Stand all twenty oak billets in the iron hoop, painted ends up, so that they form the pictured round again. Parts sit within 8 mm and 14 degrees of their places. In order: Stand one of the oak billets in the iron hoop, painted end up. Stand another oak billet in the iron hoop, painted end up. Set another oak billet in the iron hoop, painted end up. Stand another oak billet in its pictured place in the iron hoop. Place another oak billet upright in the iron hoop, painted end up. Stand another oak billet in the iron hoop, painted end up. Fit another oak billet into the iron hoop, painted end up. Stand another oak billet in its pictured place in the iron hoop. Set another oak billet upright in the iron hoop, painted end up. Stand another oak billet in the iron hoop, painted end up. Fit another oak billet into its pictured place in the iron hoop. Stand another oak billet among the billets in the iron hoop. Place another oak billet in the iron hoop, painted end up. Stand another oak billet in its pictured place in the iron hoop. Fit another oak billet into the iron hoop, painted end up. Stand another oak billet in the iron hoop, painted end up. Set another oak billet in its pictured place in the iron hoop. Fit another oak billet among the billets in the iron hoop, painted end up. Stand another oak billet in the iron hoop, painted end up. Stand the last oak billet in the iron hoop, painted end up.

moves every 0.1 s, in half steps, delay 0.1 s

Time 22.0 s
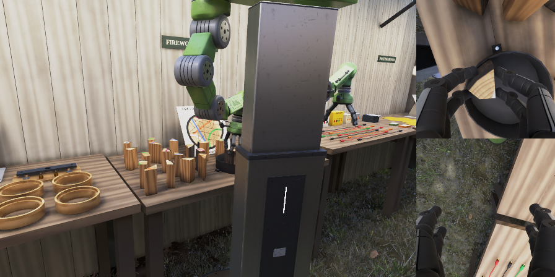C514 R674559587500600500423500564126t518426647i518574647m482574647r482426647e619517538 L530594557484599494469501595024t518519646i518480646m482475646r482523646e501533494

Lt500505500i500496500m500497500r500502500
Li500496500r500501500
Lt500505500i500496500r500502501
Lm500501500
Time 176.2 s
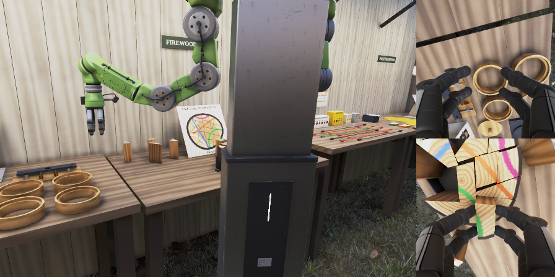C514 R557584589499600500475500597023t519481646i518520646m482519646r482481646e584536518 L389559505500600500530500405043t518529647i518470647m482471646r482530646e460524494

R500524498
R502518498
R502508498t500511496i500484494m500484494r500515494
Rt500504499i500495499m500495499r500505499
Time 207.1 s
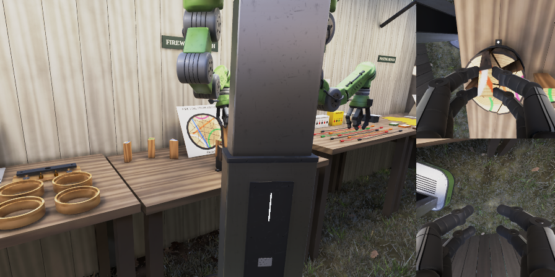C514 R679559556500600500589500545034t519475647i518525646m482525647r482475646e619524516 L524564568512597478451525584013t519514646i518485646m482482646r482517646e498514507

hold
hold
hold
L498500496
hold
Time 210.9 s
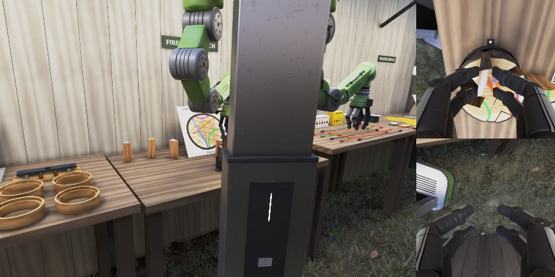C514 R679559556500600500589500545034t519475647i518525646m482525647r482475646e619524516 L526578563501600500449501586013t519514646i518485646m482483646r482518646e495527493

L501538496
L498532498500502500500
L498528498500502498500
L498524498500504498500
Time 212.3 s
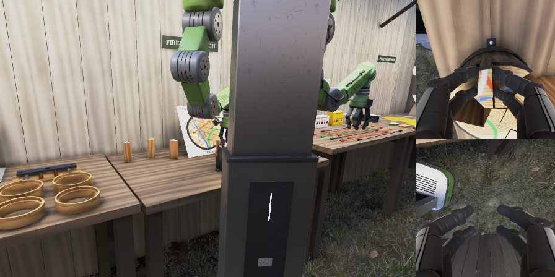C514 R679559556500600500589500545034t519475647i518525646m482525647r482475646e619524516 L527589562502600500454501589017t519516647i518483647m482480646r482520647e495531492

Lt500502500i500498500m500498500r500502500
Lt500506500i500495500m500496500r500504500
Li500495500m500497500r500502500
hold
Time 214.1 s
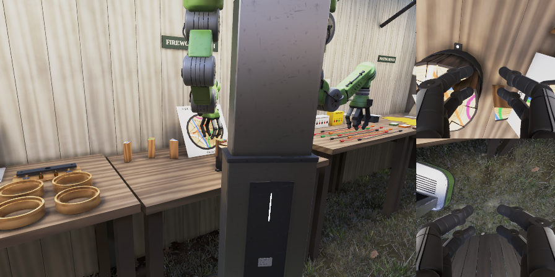C514 R679559556500600500589500545034t519475647i518525646m482525647r482475646e619524516 L498580583502600500427501568037t519527647i518473647m482473646r482527647e494528506

L372498522500466502500e475488527
L371500518500466502500
L371500514500468502500
L369500512500470502500
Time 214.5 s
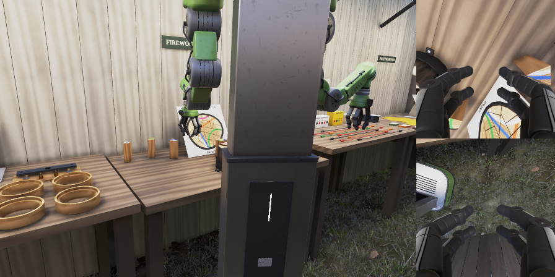C514 R679559556500600500589500545034t519475647i518525646m482525647r482475646e619525516 L470580588502600500412501548037t519527647i518473647m482473646r482527647e487526513

L370500508500472504500
L368498504500472504500
L369500502500474502500
L371500500500476502500
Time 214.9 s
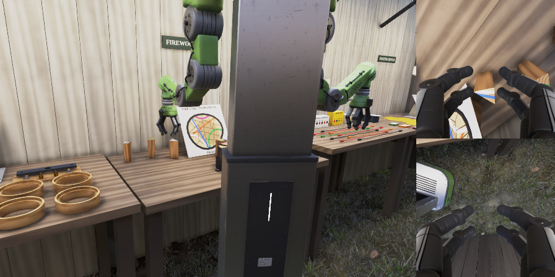C514 R679559556500600500589500545034t519475647i518525646m482525647r482475646e619525516 L442580589501600500404501529037t519527647i518473647m482473646r482527647e477523521

L371498498500476502500
L371498498500478502500
L371500496500480502500
L374500495500482504500
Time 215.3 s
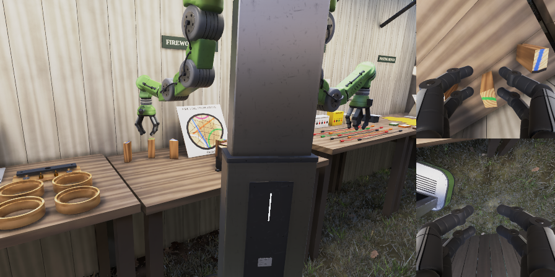C514 R679559556500600500589500545034t519475647i518525646m482525647r482475646e619525516 L413580589501600500401501512037t519527647i518473647m482473646r482527647e461517529

L387508496502484504500
L407518495502488502500
L443522495500492502500
L473518497
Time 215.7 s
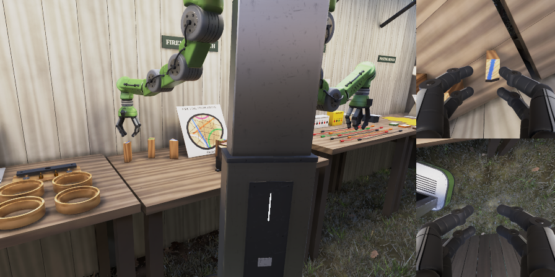C514 R679559556500600500589500545034t519475647i518525646m482525647r482475646e619525516 L393583588501600500400501503037t519527647i518473647m482473646r482527647e447509535

L494510499
hold
hold
hold
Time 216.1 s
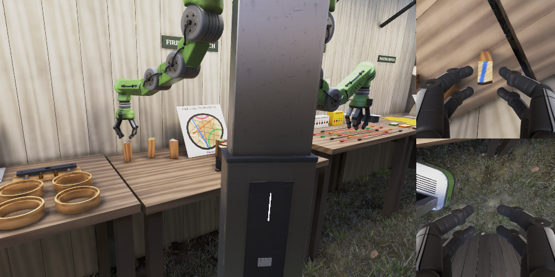C514 R679559556500600500589500545034t519475647i518525646m482525647r482475646e619525516 L392585588500600500400500503037t519527647i518473647m482473646r482527647e446509535

L500500498
hold
L500506498
L500516500
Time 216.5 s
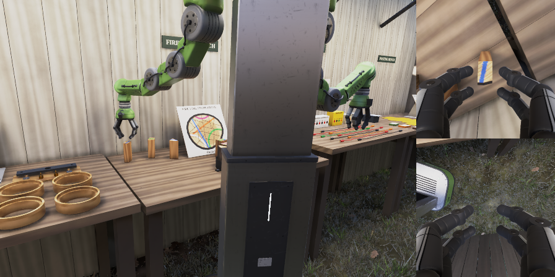C514 R679559556500600500589500545034t519475647i518525646m482525647r482475646e619525516 L392586588500600500400500503037t519527647i518473647m482473646r482527647e446509535

L502524500502498500500
L502530498
L500528498500500500500
L500522498
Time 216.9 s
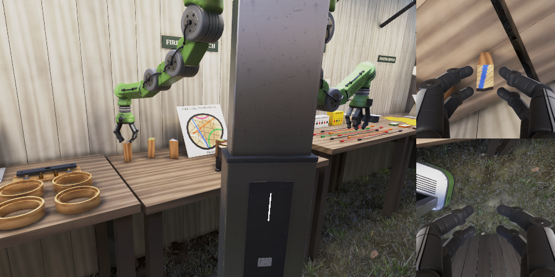C514 R679559556500600500589500545034t519475647i518525646m482525647r482475646e619525516 L392592589500600500400500502037t519527647i518473647m482473646r482527647e445509536

L502514498t500495500i500505500m500505500r500495500
L502506498
Lt500495500i500505500r500495500
Lt500495500i500505500m500505500r500495500
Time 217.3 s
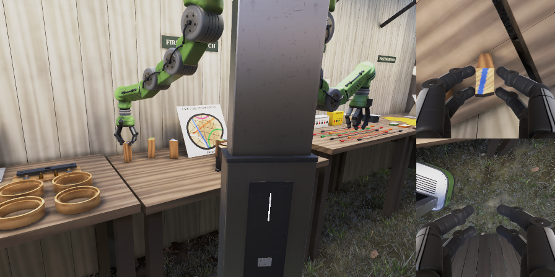C514 R679559556500600500589500545034t519475647i518525646m482525647r482475646e619525516 L392594589500600500400500502028t519522647i518478647m482477646r482523647e445509537

Lt500495500i500505500m500505500r500495500
Lt500495500i500505500m500500501r500499500
Lt500497499i500504499m500504499r500495499
Lt500492496i500513495m500513495r500487495
Lt500487494i500520491m500522491r500479491
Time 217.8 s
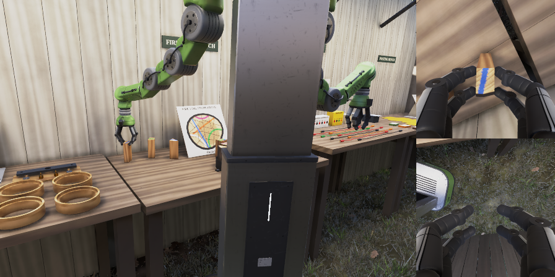C514 R679559556500600500589500545034t519475647i518525646m482525647r482475646e619525516 L392594589500600500400500502022t519519647i518480647m482479647r482521647e445509537

Lt500485494i500522491m500523491r500478491
hold
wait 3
L502496498
L504494498
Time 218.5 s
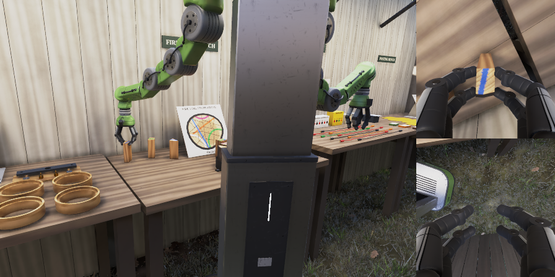C514 R679559556500600500589500545034t519475647i518525646m482525647r482475646e619525516 L392594589500600500400500502020t519518646i518481646m482480646r482520646e445509537

hold
hold
L500498498
L500496498
L502482498
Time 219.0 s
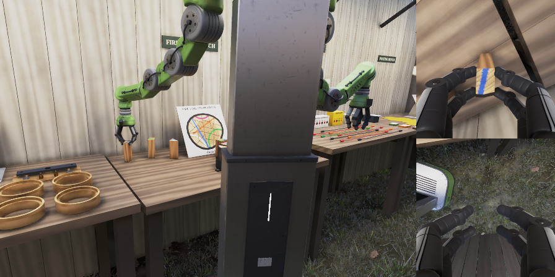C514 R679559556500600500589500545034t519475647i518525646m482525647r482475646e619525516 L392594589500600500400500502020t519518646i518481646m482480646r482520646e445509537

L502460498
L502422498
L502386498
L512372499500496500500
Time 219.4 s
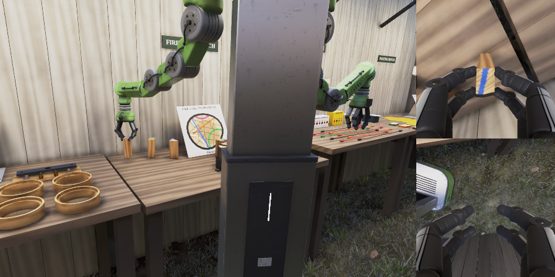C514 R679559556500600500589500545034t519475647i518525646m482525647r482475646e619525516 L392582589500600501400500502020t519518646i518481646m482480646r482520646e447509534

L526380501500492500500
L557416505498482498500
L588456509498472498500
L614482512500466498500
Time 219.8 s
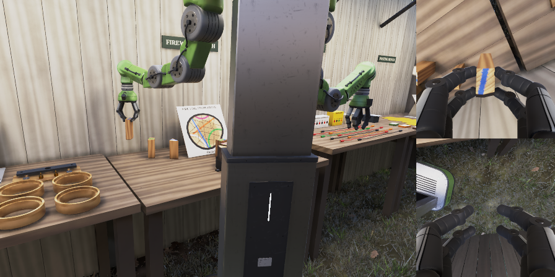C514 R679559556500600500589500545034t519475647i518525646m482525647r482475646e619525516 L401560590499600501400499492020t519518646i518481646m482480646r482520646e455508532

L630494510500462498500
L636500505498460498500
L635500503498460498500
L635500499500462498500
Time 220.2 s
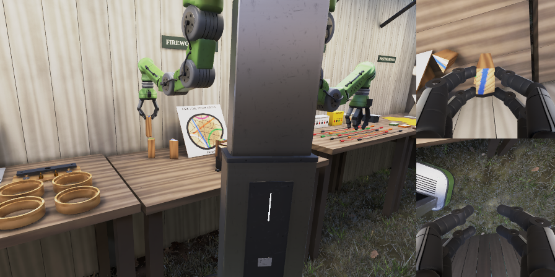C514 R679559556500600500589500545034t519475647i518525646m482525647r482475646e619525516 L429559592499600501407499464020t519518646i518481646m482480646r482520646e471516527

L636502495500464498500
L634502492500464496500
L634502490500466496500
L633502486500468498500
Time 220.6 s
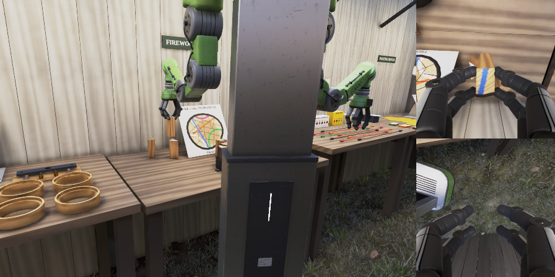C514 R679559556500600500589500545034t519475647i518525646m482525647r482475646e619525516 L458559591499600501420500440020t519518646i518481646m482480646r482520646e484521520

L633500482500470498500
L634500477500470498500
L632502474498472498500
L631502470498472496500
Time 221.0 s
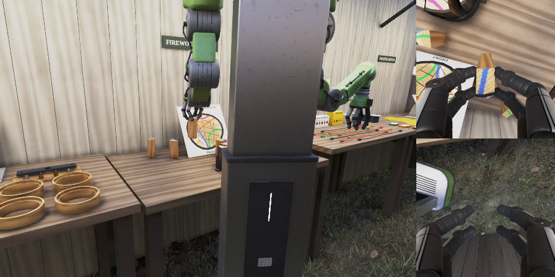C514 R679559556500600500589500545034t519475647i518525646m482525647r482475646e619525516 L487559587499600501436500424020t519518646i518481646m482480646r482520646e493525514

L629502468500474498500
L613502468500478498500
L593504470500482498500
L560510479500488498500
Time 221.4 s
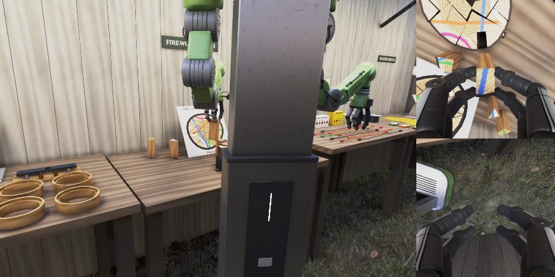C514 R679559556500600500589500545034t519475647i518525646m482525647r482475646e619525516 L514559581499600501450500413020t519518646i518481646m482480646r482520646e499525510

L529516488500494498500
L509510495
hold
L498500498500500498500
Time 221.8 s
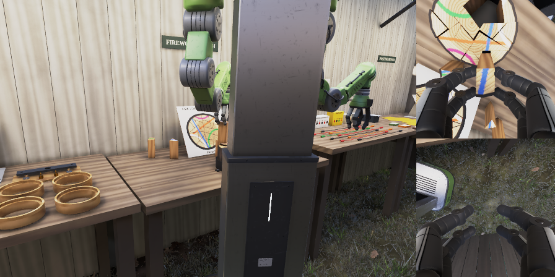C514 R679559556500600500589500545034t519475647i518525646m482525647r482475646e619525516 L520562579499600501454500411020t519518646i518481646m482480646r482520646e500527510

hold
hold
hold
hold
hold
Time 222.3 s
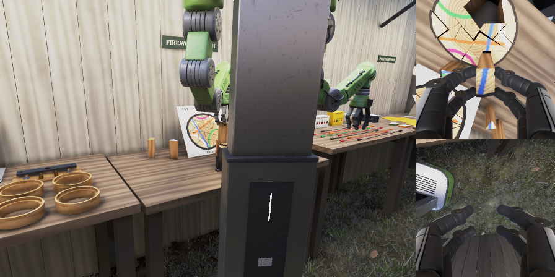C514 R679559556500600500589500545034t519475647i518525646m482525647r482475646e619525516 L520562579500600500454500411020t519518646i518481646m482480646r482520646e500527510

L496500499
hold
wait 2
L498504496
L497510494502502500500
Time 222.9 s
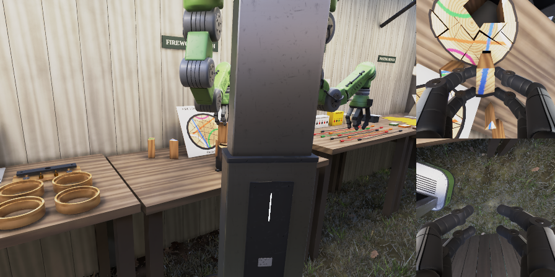C514 R679559556500600500589500545034t519475647i518525646m482525647r482475646e619525516 L520562579500600500454500411020t519518646i518481646m482480646r482520646e499528510

L497510494
L500506496
Le502490500
hold
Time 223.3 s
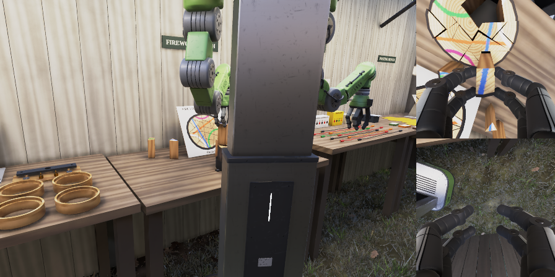C514 R679559556500600500589500545034t519475647i518525646m482525647r482475646e619525516 L520564579500600501453501412020t519518646i518481646m482480646r482520646e499529509

hold
L498500498500500500500
L498504498
L498508498
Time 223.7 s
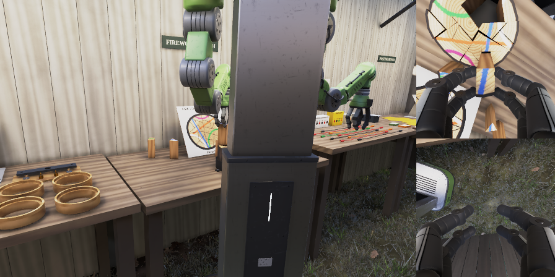C514 R679559556500600500589500545034t519475647i518525646m482525647r482475646e619525516 L520565579500600501453501412020t519518646i518481646m482480646r482520646e499529509

L498508496
L498508496
L498508498
hold
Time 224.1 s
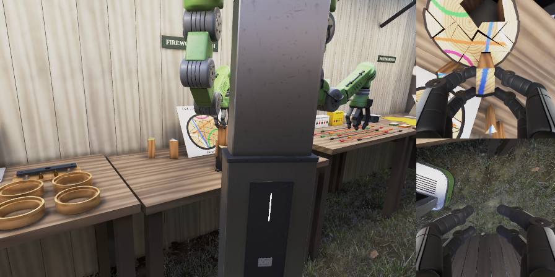C514 R679559556500600500589500545034t519475647i518525646m482525647r482475646e619525516 L520567578500600501453501412020t519518646i518481646m482480646r482520646e499531508

hold
L500508496
L500520496
L498534498
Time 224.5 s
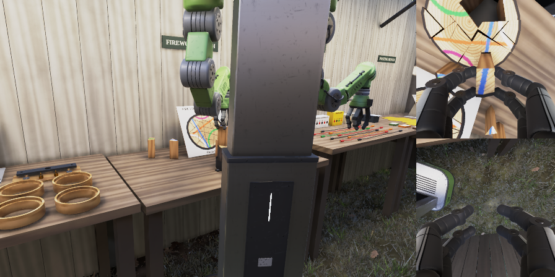C514 R679559556500600500589500545034t519475647i518525646m482525647r482475646e619525516 L520569578500600501453500412020t519518646i518481646m482480646r482520646e499532508

L498544498500500500500
L500550496
L500548496
L500540498
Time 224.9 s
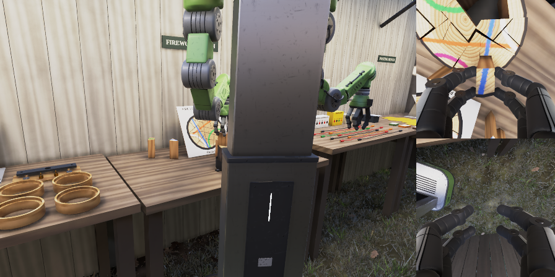C514 R679559556500600500589500545034t519475647i518525646m482525647r482475646e619525516 L520579578499600500453500412020t519518646i518481646m482480646r482520646e499537506

L500534496
L500528496
L500524496
L498516498
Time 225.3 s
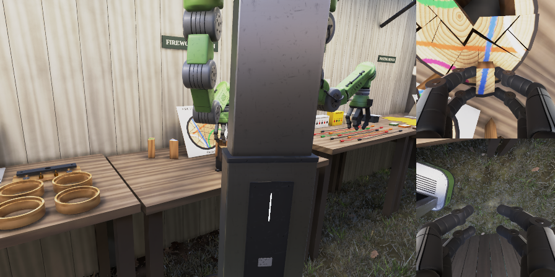C514 R679559556500600500589500545034t519475647i518525646m482525647r482475646e619525516 L520587578499600501453500412020t519518646i518481646m482480646r482520646e498539505

L498508498
L498502498
hold
hold
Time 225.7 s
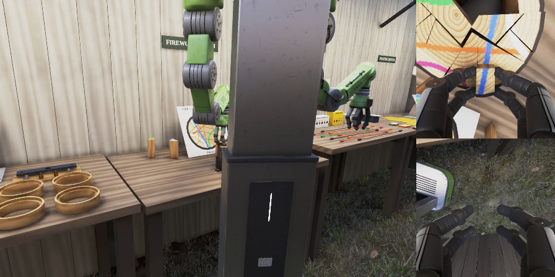C514 R679559556500600500589500545034t519475647i518525646m482525647r482475646e619525516 L520589578500600501453500412020t519518646i518481646m482480646r482520646e498539505

hold
Lt500493498i500511496m500512496r500489497
Lt500500501i500501500m500501500r500499500
Lt500501500i500499500m500499500r500501500
Lt500501499i500498500m500498500r500501499
Lt500502499i500498500m500498500r500501500
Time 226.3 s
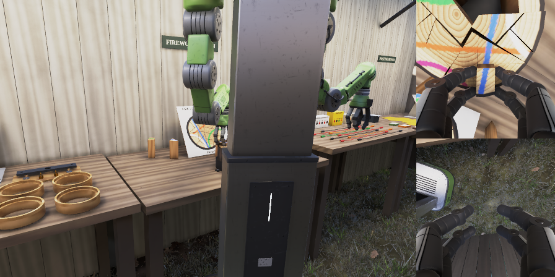C514 R679559556500600500589500545034t519475647i518525646m482525647r482475646e619525516 L520589578500600501453500412024t519520647i518480647m482478647r482522647e498539505

Lt500502500i500498500m500498500r500502500
Lt500505500i500496500m500497500r500503500
Lr500503500
Lt500503500
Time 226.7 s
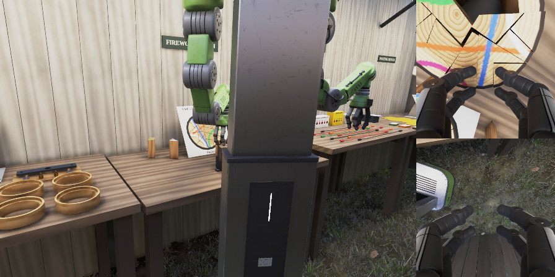C514 R679559556500600500589500545034t519475647i518525646m482525647r482475646e619525516 L520588578499600501453500412030t519523646i518477647m482476647r482524646e498539505

hold
Li500499500
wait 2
L498482498t500505500i500495500m500495500r500505500
L494464499500502500500
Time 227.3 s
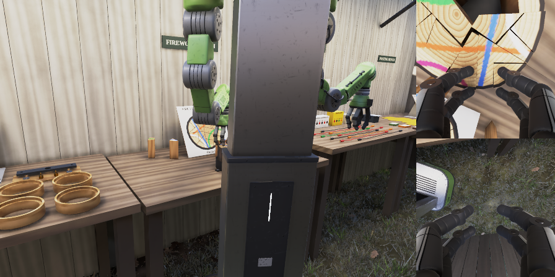C514 R679559556500600500589500545034t519475647i518525646m482525647r482475646e619525516 L520587578499600501453500412036t519526646i518474647m482474647r482526647e498539505

L476462505500504500500m500496500
L453468512500508500500
L422480522500516500500
L395492531498522500500
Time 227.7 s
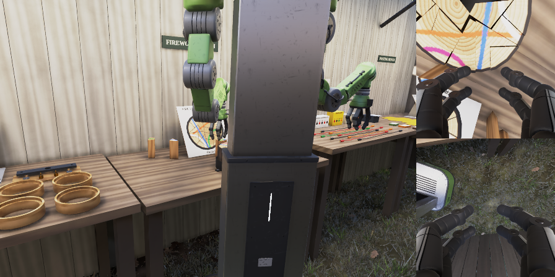C514 R679559556500600500589500545034t519475647i518525646m482525647r482475646e619525516 L510580581500600501447501415044t519530646i518470647m482470647r482530647e497537507

L381500535498526500500
L376500538500528500500
L373500536500530502500
L371498536500532502500
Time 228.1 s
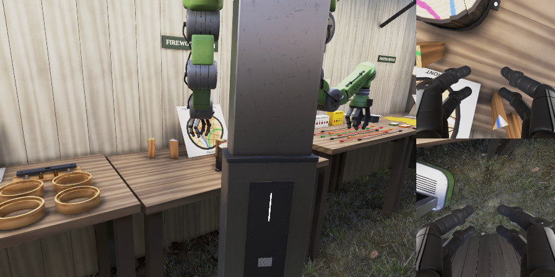C514 R679559556500600500589500545034t519475647i518525646m482525647r482475646e619525516 L484580590501600500431500428044t519530646i518470647m482470647r482530647e491534515

L372498538502534502500
L372500538502536502500
L372500538500538502500
L372498538500540502500
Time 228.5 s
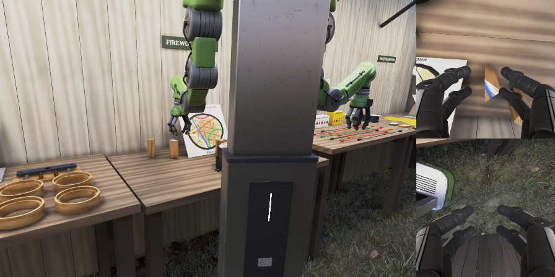C514 R679559556500600500589500545034t519475647i518525646m482525647r482475646e619525516 L456580598501600500414500449044t519530646i518470647m482470647r482530647e480529526

L374498538500542502500
L378500537502544502500
L389508534502540502500
L408516525502534502500
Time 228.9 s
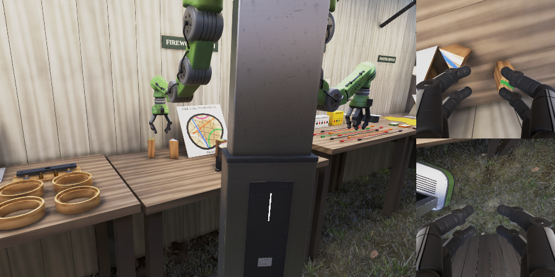C514 R679559556500600500589500545034t519475647i518525646m482525647r482475646e619525516 L429581606501600499402501478044t519530646i518470647m482470647r482530647e466519539

L442518517502522502500
L471518508502512502500
L492512503
L500502500
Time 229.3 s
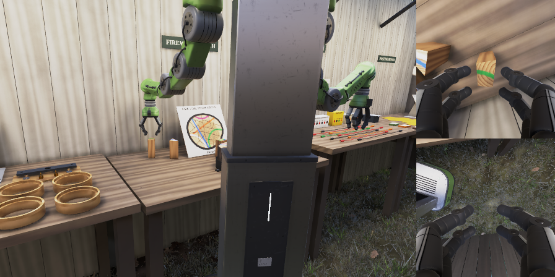C514 R679559556500600500589500545034t519475647i518525646m482525647r482475646e619525516 L421585609501600500401501490044t519530646i518470647m482470647r482530647e460514543

hold
hold
hold
hold
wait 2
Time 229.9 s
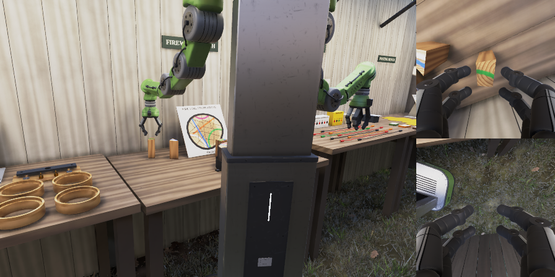C514 R679559556500600500589500545034t519475647i518525646m482525647r482475646e619525516 L421585609500600500401500490044t519530646i518470647m482470647r482530647e461514543

hold
L502510498
L502520498
L500528498
L500530498
